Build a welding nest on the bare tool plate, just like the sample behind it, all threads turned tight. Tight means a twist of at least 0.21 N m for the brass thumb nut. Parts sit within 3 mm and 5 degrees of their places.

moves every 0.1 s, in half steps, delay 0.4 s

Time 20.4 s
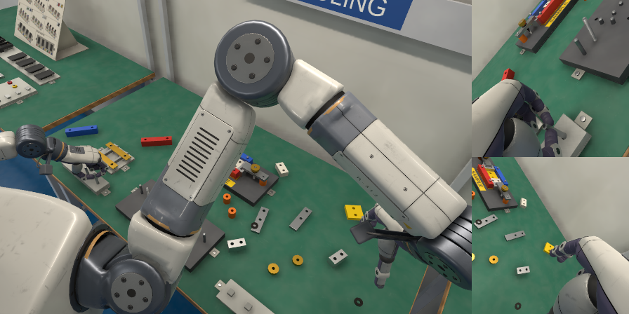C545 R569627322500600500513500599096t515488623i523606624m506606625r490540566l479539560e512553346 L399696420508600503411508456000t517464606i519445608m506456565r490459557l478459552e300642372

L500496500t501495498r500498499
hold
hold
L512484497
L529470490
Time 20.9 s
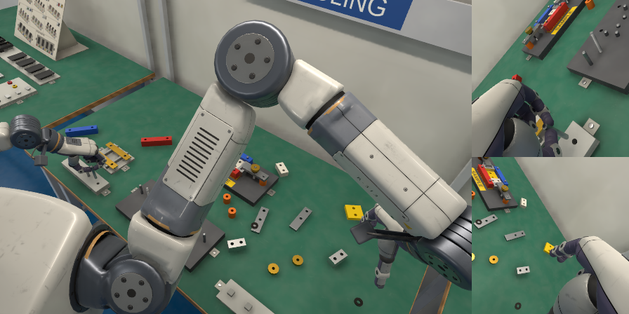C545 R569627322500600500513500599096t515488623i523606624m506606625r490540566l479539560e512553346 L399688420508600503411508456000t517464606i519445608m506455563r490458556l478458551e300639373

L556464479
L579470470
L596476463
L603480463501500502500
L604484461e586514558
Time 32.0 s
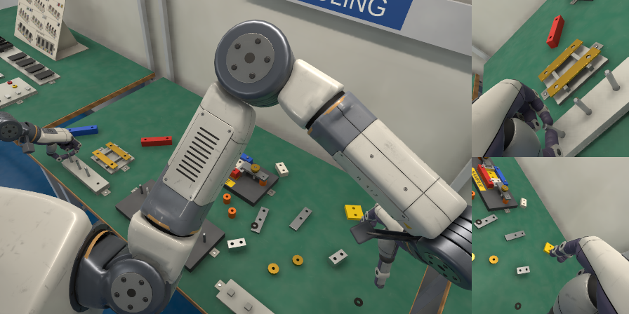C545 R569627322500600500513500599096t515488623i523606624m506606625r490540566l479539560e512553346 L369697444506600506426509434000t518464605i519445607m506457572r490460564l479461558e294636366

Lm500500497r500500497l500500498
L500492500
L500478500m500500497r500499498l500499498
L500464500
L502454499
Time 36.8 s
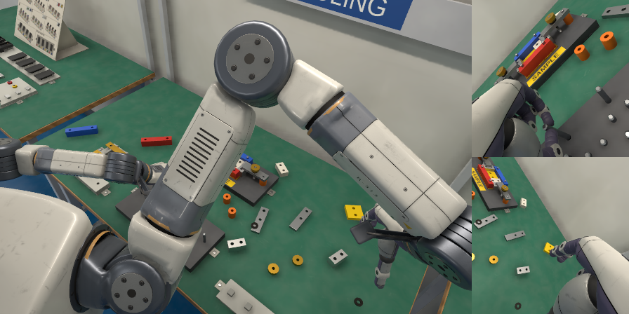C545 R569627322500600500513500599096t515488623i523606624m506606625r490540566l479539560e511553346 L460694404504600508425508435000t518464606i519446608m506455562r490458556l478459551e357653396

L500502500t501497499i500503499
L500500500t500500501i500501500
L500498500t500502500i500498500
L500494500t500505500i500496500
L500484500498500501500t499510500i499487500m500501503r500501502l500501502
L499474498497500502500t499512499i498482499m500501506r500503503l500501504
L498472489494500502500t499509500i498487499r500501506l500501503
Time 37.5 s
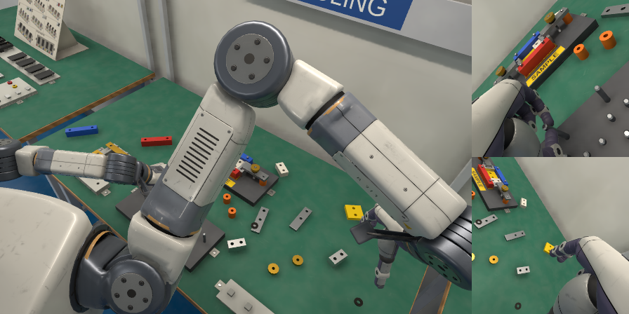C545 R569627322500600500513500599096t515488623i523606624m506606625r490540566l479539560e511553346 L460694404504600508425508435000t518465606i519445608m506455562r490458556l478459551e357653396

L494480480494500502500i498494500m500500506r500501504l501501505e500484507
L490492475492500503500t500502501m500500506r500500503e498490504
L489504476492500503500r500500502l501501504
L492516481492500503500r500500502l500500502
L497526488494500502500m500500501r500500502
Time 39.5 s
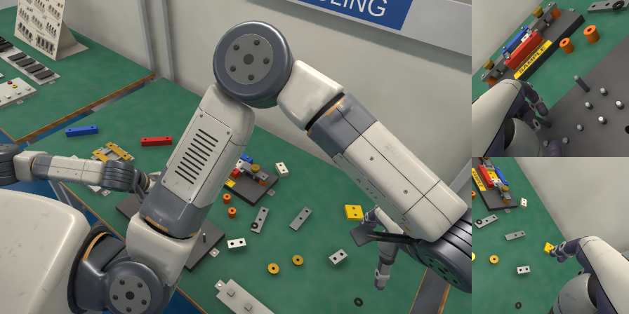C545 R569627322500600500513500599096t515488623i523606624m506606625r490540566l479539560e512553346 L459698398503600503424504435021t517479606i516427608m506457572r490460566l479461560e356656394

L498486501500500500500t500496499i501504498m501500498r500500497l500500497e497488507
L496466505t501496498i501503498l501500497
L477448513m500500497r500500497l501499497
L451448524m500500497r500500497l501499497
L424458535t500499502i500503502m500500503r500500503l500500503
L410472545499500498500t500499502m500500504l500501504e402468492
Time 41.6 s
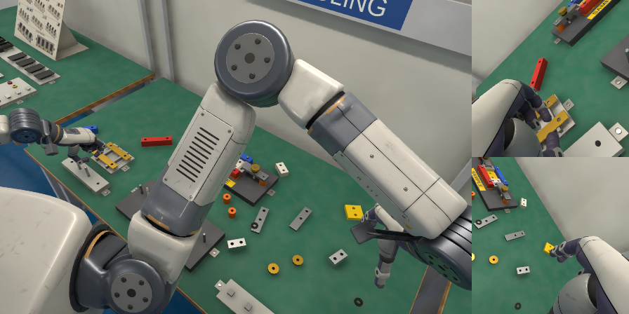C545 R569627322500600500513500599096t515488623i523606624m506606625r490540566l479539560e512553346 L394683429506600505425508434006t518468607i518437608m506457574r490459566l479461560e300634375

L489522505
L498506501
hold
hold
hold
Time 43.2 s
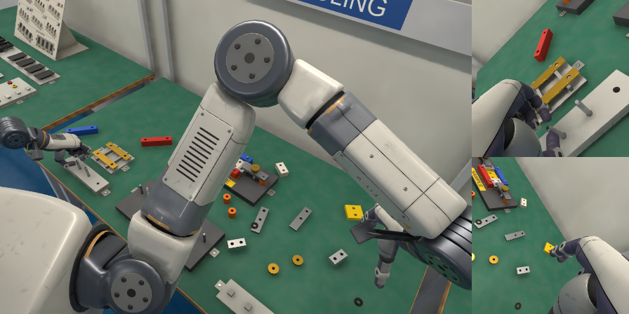C545 R569627322500600500513500599096t515488623i523606624m506606625r490540566l479539560e512553346 L379697436506600505425508434006t518468607i518437608m506457574r490459566l479461560e295636368

hold
Li501506500
Li500506500
Lt500503499i500501499
Lt500500498i500503498m500500499r500500499l500500499
L500494500t501496497i501504497m500500497r500500497l501500497
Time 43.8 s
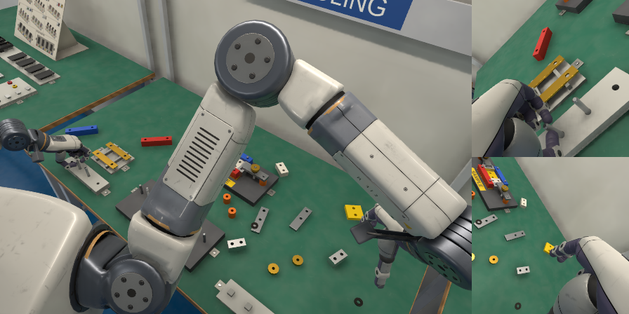C545 R569627322500600500513500599096t515488623i523606624m506606625r490540566l479539560e512553346 L379698436507600506425509434000t518464607i519442608m506457574r490459566l479461560e294636367

L500488500
L500486500t501494498i501505498m500500497r500500497l501499497
Lt500495498m500500497r500500497l501500497
Lm500500497
Lt500495498m500500497r500500497l500500498
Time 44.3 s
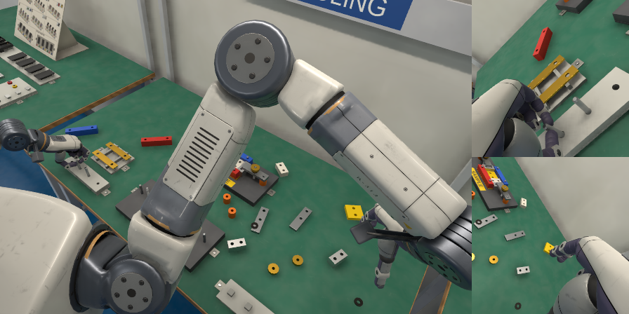C545 R569627322500600500513500599096t515488623i523606624m506606625r490540566l479539560e512553346 L379698436507600506425509434000t518465606i519445608m506457573r490459565l479461559e294636367

Lm500500497l500500498
L500492500m500500497r499500497l500500498
L500478500
L500464500m500500497r500499498l500499498
L500456500e497480502
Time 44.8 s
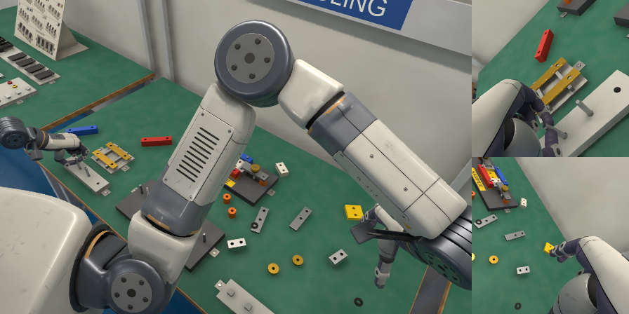C545 R569627322500600500513500599096t515488623i523606624m506606625r490540566l479539560e512553346 L379696436507600506425509434000t518464606i519446608m506456568r491460560l479461554e294636367

L500462500e497480502
Lm500499499r499499499l500499499
L500496500
hold
Lr500498499l500499500
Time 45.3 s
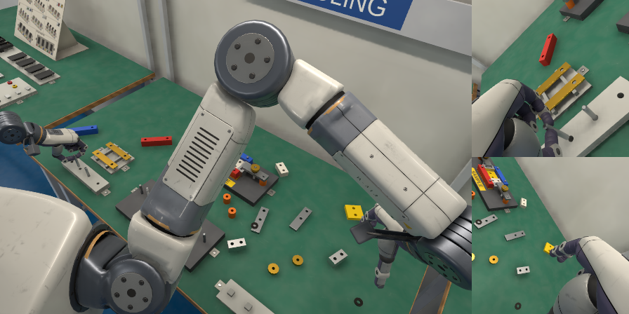C545 R569627322500600500513500599096t515488623i523606624m506606625r490540566l479539560e512553346 L379690436507600506425509434000t517464606i519446608m507456564r490459557l479460552e293633367

L502496499
L505480497
L513462491
L536456475
L564464456
L584482442
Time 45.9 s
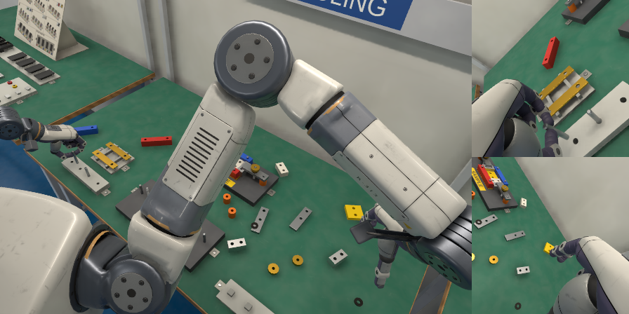C545 R569627322500600500513500599096t515488623i523606624m506606625r490540566l479539560e511553346 L379687436507600506425509434000t517464606i519446608m507456563r490457555l478458551e293632367

L592498437
L594510436
L594512436e550528545
L592514437e557528548
L592512437
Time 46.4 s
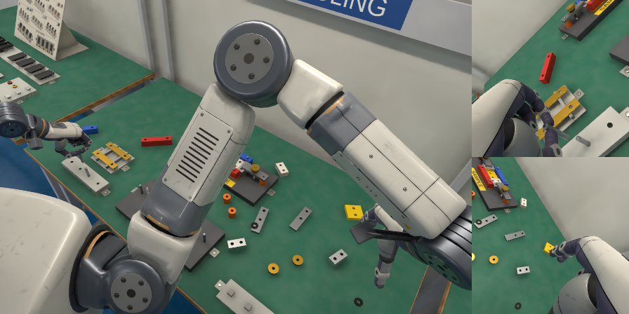C545 R569627322500600500513500599096t515488623i523606624m506606625r490540566l479539560e511553346 L392680427507600506425509434000t517464606i519446608m507456563r490457555l478458551e297633372

L591514435
L594512436
L596514435
L592512437
L591512435e603536534
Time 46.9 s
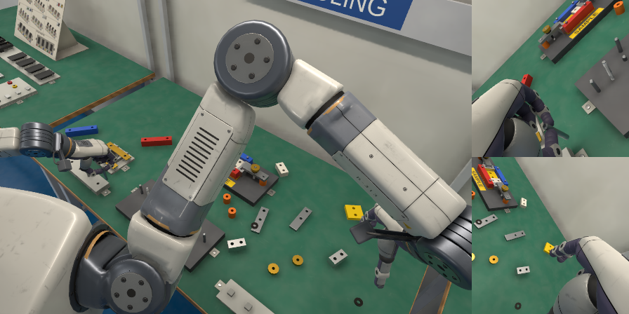C545 R569627322500600500513500599096t515488623i523606624m506606625r490540566l479539560e511553346 L415683412507600506425509434000t517464606i519446608m507456563r490457555l478458551e312641384

L592512437e607532529
L592514437e614530521
L594514436e617532512
L590516436e614530504
L584516442
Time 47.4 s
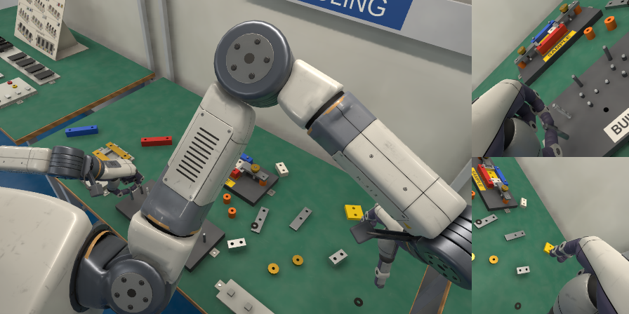C545 R569627322500600500513500599096t515488623i523606624m506606625r490540566l479539560e511553346 L438686396507600506425509434000t517464606i519446608m507456563r490457555l478458551e337651393

L567522452
L551524465
L525518480
hold
L500500500
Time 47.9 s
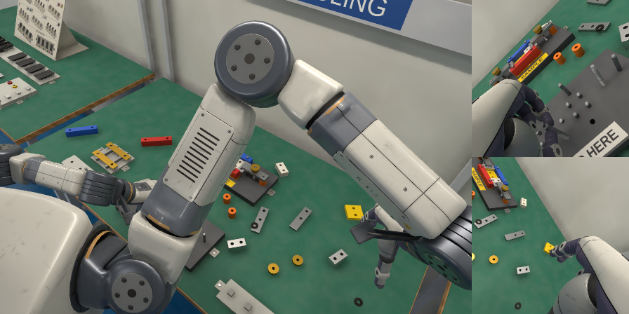C545 R569627322500600500513500599096t515488623i523606624m506606625r490540566l479539560e511553346 L457689382507600506425509434000t517464606i519446608m507456563r490457555l478458551e359657394

hold
hold
L500502500
L499504498
L499506498
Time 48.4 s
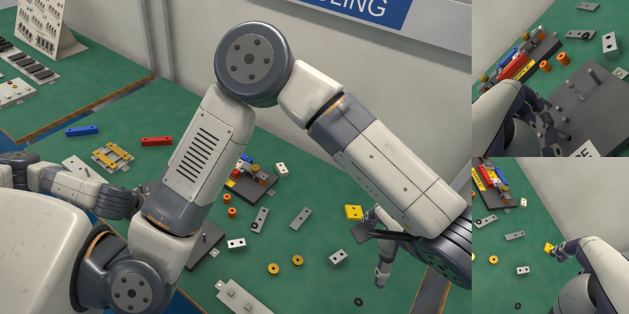C545 R569627322500600500513500599096t515488623i523606624m506606625r490540566l479539560e511553346 L464692377507600506425509434000t517464606i519446608m507456563r490457555l478458551e367660392

L500504500
L499506503
L501506504
L499508503
L500506500
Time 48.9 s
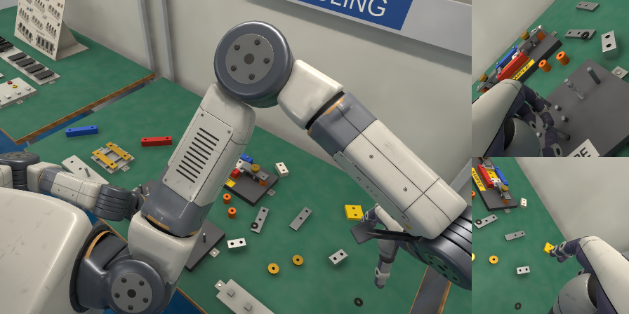C545 R569627322500600500513500599096t515488623i523606624m506606625r490540566l479539560e511553346 L464693377507600506425509434000t517464606i519446608m507456563r490457555l478458551e367660392

L499506498
hold
L500504500498500501500
hold
Lt502495498
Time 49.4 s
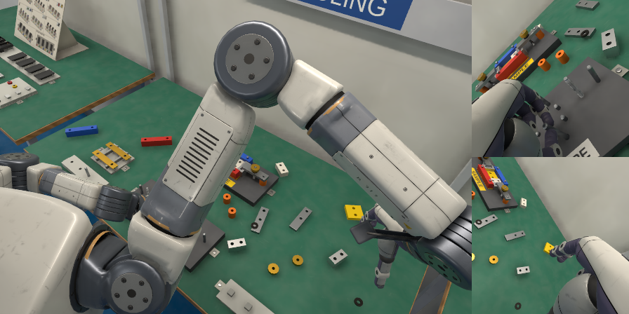C545 R569627322500600500513500599096t515488623i523606624m506606625r490540566l479539560e511553346 L464694377507600506425509434000t517464606i519446608m507456563r490457555l478458551e366661391

L500502500
Lt501498499i500503499
L500500500t499500500i500501500
Lt500502500i500498500
L500498500t500504500i500495500
L500492500t500510500i499487499m500501503r500501502l500501501
L500478500498500501500t499513499i498482499m500500506r500504504l501503503
L499472496498500504500t499510500i498487500m500501507r500501505l501503505
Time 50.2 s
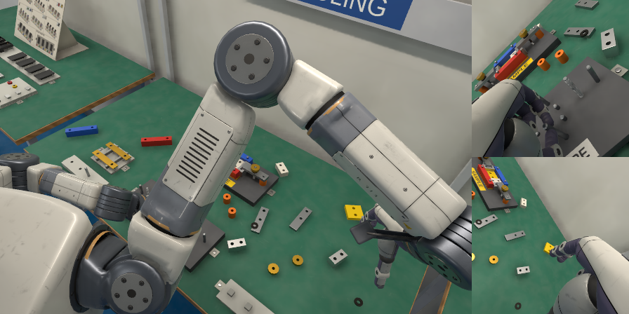C545 R569627322500600500513500599096t515488623i523606624m506606625r490540566l479539560e511553346 L464694377507600505425509434000t517465606i519446608m507456563r490457555l478458551e366661391

L495474486496500505500m500500506r500501503e511482509
L491484477495500506500t500501501m500500505r500500506l500500505
L491496472495500506500
L493510476495500506500m500500502r500500504
L496522483495500506500r500500502l501500502
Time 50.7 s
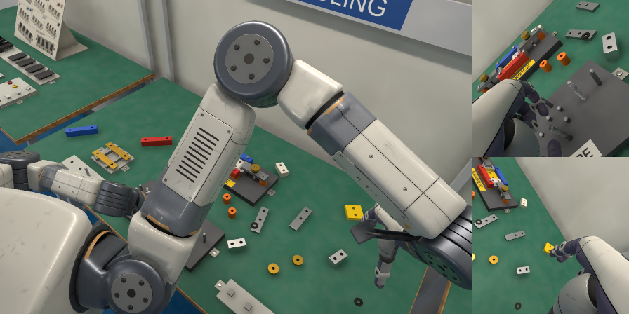C545 R569627322500600500513500599096t515488623i523606624m506606625r490540566l479539560e511553346 L464691377505600504425507434021t517479606i517427607m507456569r490459560l479461555e367659392

L497528492
L499528498
L497526499
L497526499
L497532499m500500502
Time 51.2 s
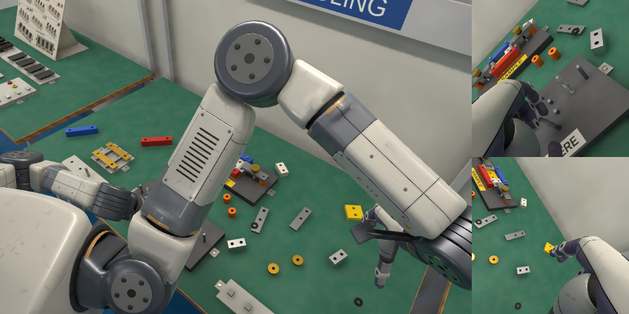C545 R569627322500600500513500599096t515488623i523606624m506606625r490540566l479539560e511553346 L462693371500600500425500434022t517479606i517427608m507456574r490460566l479461560e370660392

L497536499m499500502
L496542501m499500503
L496546501
L496540501m500500504
hold
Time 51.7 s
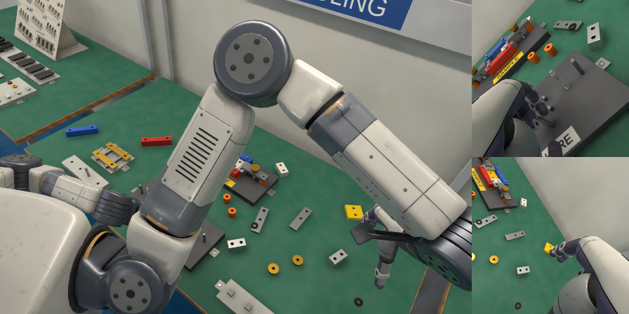C545 R569627322500600500513500599096t515488623i523606624m506606625r490540566l479539560e512553346 L462696371501600501425502434022t517479606i517427608m507457572r490460566l479461560e369661391

Lm500499505
hold
Lm500499506
L493534500t500494500i500506500m500499505
L496518501495500503500i500502500m500500503e497498502
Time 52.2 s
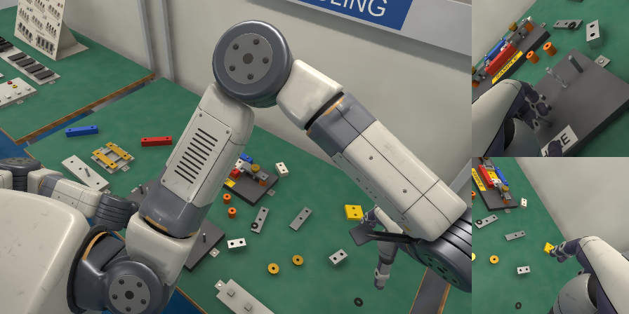C545 R568627322500600500513500599096t515488623i523606624m506606625r490540566l479539560e512553346 L462698371503600503425504434022t517479606i517427608m506457571r490460566l479461560e367663390

L498498501498500501500t500497499i500503499m500500501r500500499l500500499
L499476503t501496498i501504498m500500497r500500497l500500497
L495454506497502499500m500500497l501500497
L473444521499506498500m500500497r500500497
L446452542499508498500t500497500i500503500m500500497r500500497l501499497
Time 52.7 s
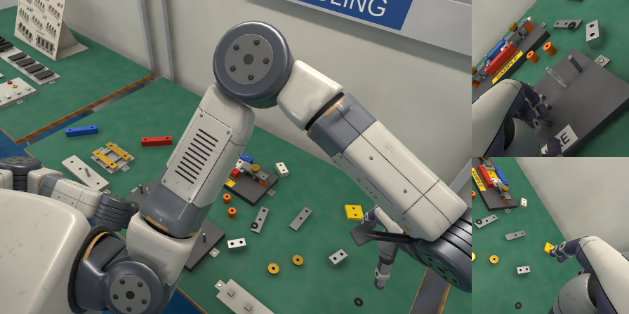C545 R569627322500600500513500599096t515488623i523606624m506606625r490540566l479539560e511553346 L462698371503600503425504434015t517474606i517430607m506456573r490460566l479461560e367662391

L424472559500512500500t500499502i500503502m500500504r500500503l500500503e393460517
L415490568500516500500t500498502
L409498569500518500500t500501501i500500501
L408500570501520497500t500497499i500503499m500500499r500500499l500500499
L408498568501520497500t500501500i500501500m500500501r499500500l499500500
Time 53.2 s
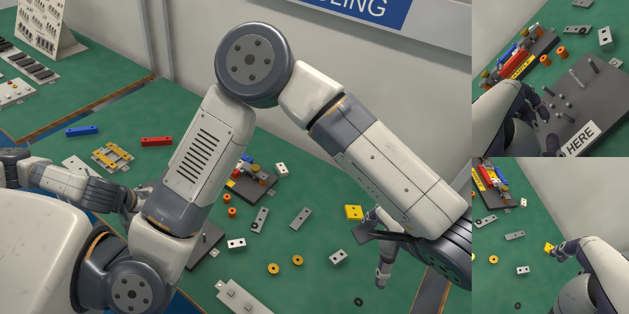C545 R569627322500600500513500599096t515488623i523606624m506606625r490540566l479539560e511553346 L453688378504600503421504438008t518469605i518436606m506456569r490460562l479460556e356656394

L409500569501522497500t500498499i500503499m500500499r500500499l500500499
L410500571501522497500t500500501i500501500m500500501r500500501l500500501e395444463
L409500572501522497500t500497499i500503499m500500499r500500499l501500499
L409500569502522499500t500500501i500499501m500500501r500500501l500500501
L409500569500520500500
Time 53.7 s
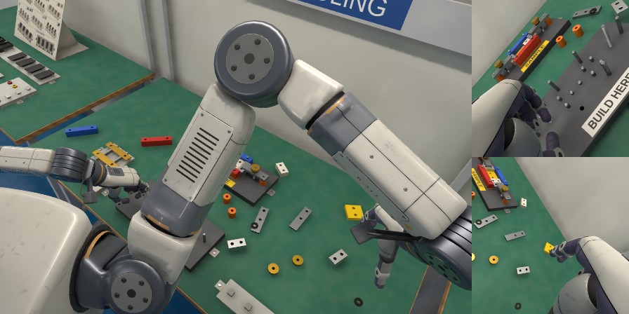C545 R569627322500600500513500599096t515488623i523606624m506606625r490540566l479539560e511553346 L431687395505600502412506452006t518469606i518438607m506457573r490460565l478461559e324646389

L409500569499520498500l500500501
L409500569499518498500t500501500
L411500568502518499500
L416502565502516499500
L430512553502512499500
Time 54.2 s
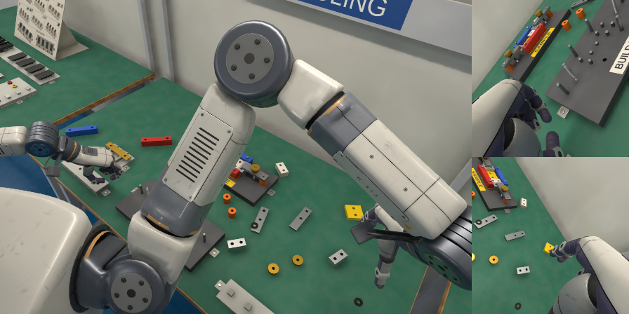C545 R569627322500600500513500599096t515488623i523606624m506606625r490540566l479539560e511553346 L411687411507600502406507467005t518467606i518438608m506457574r490460566l478461560e307636381

L447522539500508500500
L473518521
hold
hold
hold
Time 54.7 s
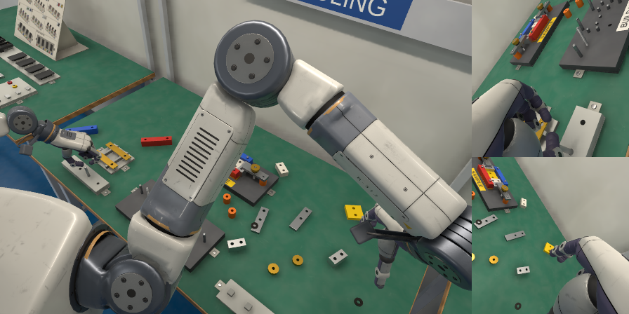C545 R569627322500600500513500599096t515488623i523606624m506606625r490540566l479539560e512553346 L390689427509600501403509479006t518468606i518438608m506457574r490460566l478461560e299634374

hold
L500512500
L500524500500502500500
L500530500
L500528500
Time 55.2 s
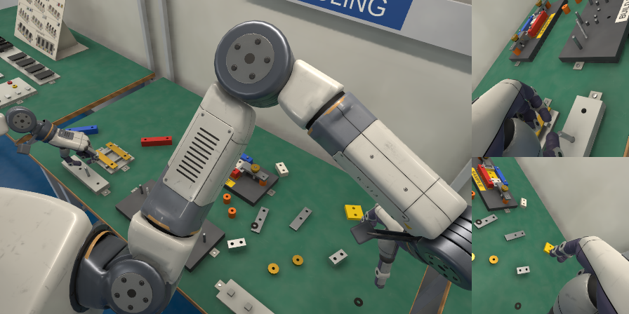C545 R569627322500600500513500599096t515488623i523606624m506606625r490540566l479539560e511553346 L389690428508600501402509480006t518468606i518438608m506457574r490460566l478461560e299634374

L500526500
L499524498
L500514500
hold
hold
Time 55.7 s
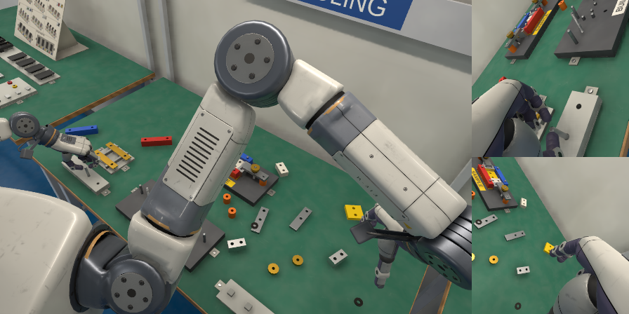C545 R569627322500600500513500599096t515488623i523606624m506606625r490540566l479539560e511553346 L389696428509600501402509481006t518468606i518438608m506457574r490460566l478461560e300637374

hold
L500502500502498499500t500495500i500505500
hold
L498502501i501505500
Li501505500
Lt500501500i501505500
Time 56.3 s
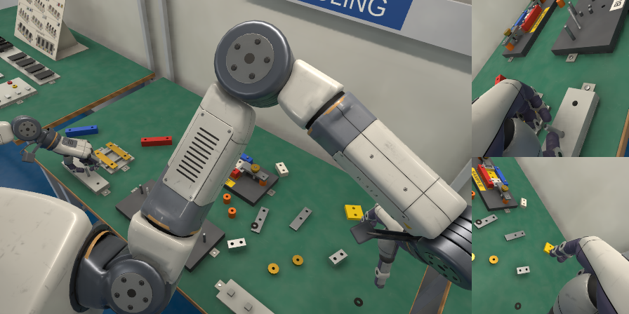C545 R569627322500600500513500599096t515488623i523606624m506606625r490540566l479539560e511553346 L389698428509600502402509481004t518467606i518439608m506457574r490460566l478461560e300637374

Lt500502499i500502498
Lt500498497i500502497m500500498r500500498l501500498
Lt501495497i501503497m500500497r500500497
L500494500t501496498m500500497l501500497
L500486500t501495499i501504499m500500497r500500497
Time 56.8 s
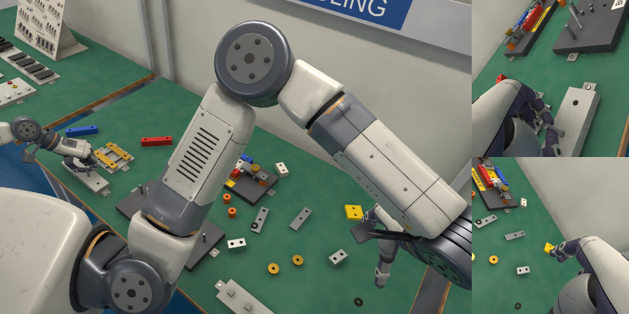C545 R569627322500600500513500599096t515488623i523606624m506606625r490540566l479539560e511553346 L389698429509600502402509480000t518465607i519445608m506457574r490460566l478461560e300638373

L500486500i500504499m500500497r500500497l501500497
Lm500500497r500500497e499490503
Li500505498m500500497r500500497l500500498
Lt501495498m500500497r500500497l500500498
hold
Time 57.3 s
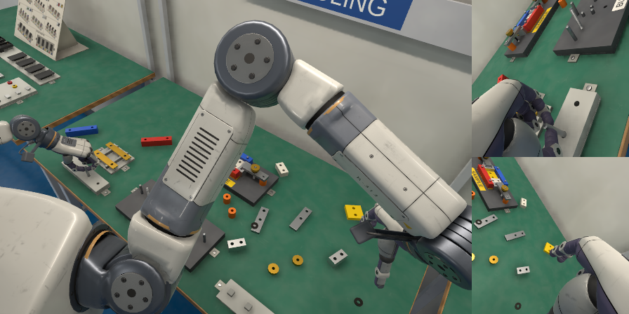C545 R569627322500600500513500599096t515488623i523606624m506606625r490540566l479539560e511553346 L389697429509600502402509480000t518464605i520445607m506457570r490460562l479461556e300637373

L500492500m500500497r500499498l500499498
L500478500
L500464500
L502456499m500499499r499499499l500499499
L502462499
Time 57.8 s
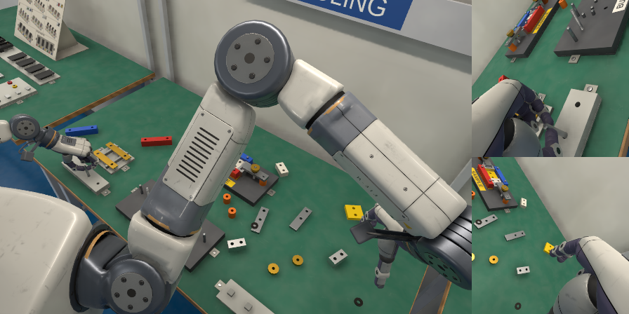C545 R569627322500600500513500599096t515488623i523606624m506606625r490540566l479539560e512553346 L389696429509600502402509480000t518464606i519445608m507457565r491460558l479461553e299636374

L500478500
Lr500498499l500499499
hold
hold
L518500488
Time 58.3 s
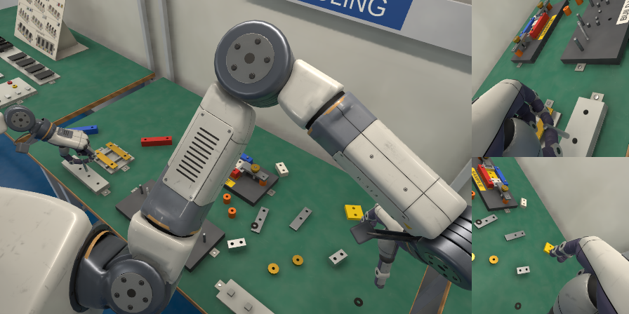C545 R569627322500600500513500599096t515488623i523606624m506606625r490540566l479539560e512553346 L389688428509600502402509480000t518464606i519445608m507456563r490459557l478459551e298633374

L537500477
L559502462
L573502455
L584504445e531502532
L590502444501500502500
L592502440
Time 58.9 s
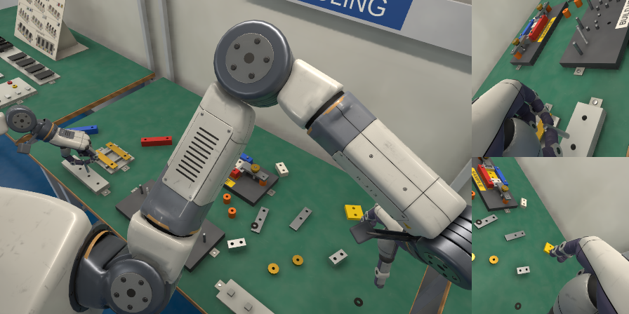C545 R569627322500600500513500599096t515488623i523606624m506606625r490540566l479539560e512553346 L392688426509600502402509480000t518464606i519445608m507456563r490457556l478458551e299633374

L593502441
L590504441
L590504441
L589504442500500500500
L589504442
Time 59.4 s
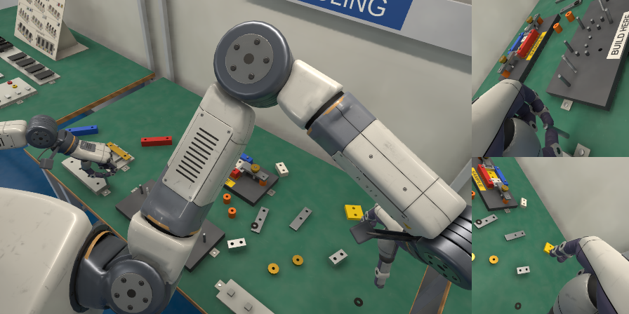C545 R569627322500600500513500599096t515488623i523606624m506606625r490540566l479539560e511553346 L412688414508600503402508480000t518464606i519445608m507456563r490457556l478458551e308635382

L589506442
L583508448e584524527
L567514457e573522518
L547518470
L525516483500500500500
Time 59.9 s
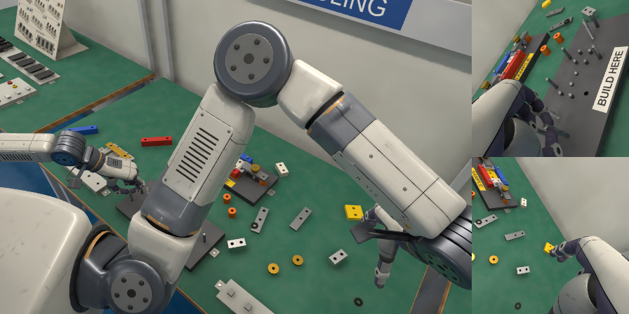C545 R569627322500600500513500599096t515488623i523606624m506606625r490540566l479539560e511553346 L436690398508600502402508480000t518464606i519445608m507456563r490457556l478458551e328643393

hold
hold
hold
hold
L501498497492500498500
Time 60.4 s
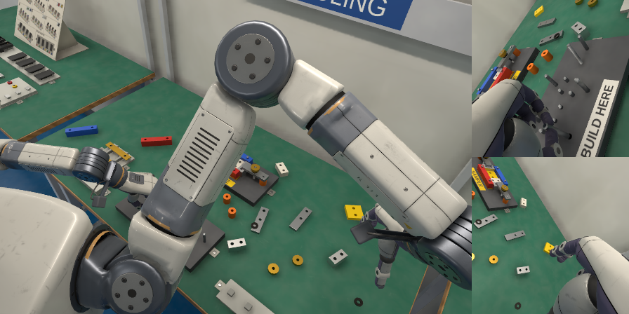C545 R569627322500600500513500599096t515488623i523606624m506606625r490540566l479539560e511553346 L449693389508600502402508480000t518464606i519445608m507456563r490457556l478458551e339647395

L501498497482500495500
L501498497477500491500
L502498499477500491500
L500498500
hold
L500500500499500498500
